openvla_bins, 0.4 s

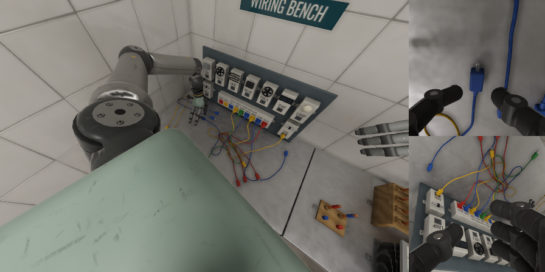R 392 11 315, -25 17 95, -96 7 -26, 27, tips 0 -23 145, 23 21 146, 0 21 146, -23 21 146. L -10 -141 895, 15 65 75, 59 -67 46, 28, tips 0 23 145, 23 -102 129, 0 -22 146, -23 -103 129. Base. Camera 1569, 0 -54 -84

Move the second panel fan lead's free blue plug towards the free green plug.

128 128 128 128 128 128 54 128 128 128 128 128 128 128 128 128 128 128 128 129 140 142 128 128 128 44 128 125 128 128 128 128 128 132 128 128 128 128 128 128 128
